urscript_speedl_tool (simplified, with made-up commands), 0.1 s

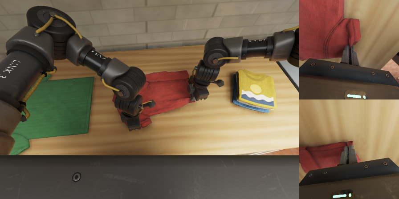R 218 618 361, 0 100 1, 20 1 -98, 4. L -68 618 223, 0 100 0, 20 0 -98, 3. Base. Head 0 60. Camera 645, 0 87 50, 100 0 0

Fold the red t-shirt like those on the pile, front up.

right: speedl(in_tool([-0.015, 0.062, -0.003, 0.00, 0.00, 0.13]), a=5)
right: rq_move(247)
left: speedl(in_tool([-0.029, 0.031, 0.001, 0.00, 0.00, 0.10]), a=5)
left: rq_move(247)
set_base([0.000, 0.000, 0.00])
set_head([0.00, 0.00])
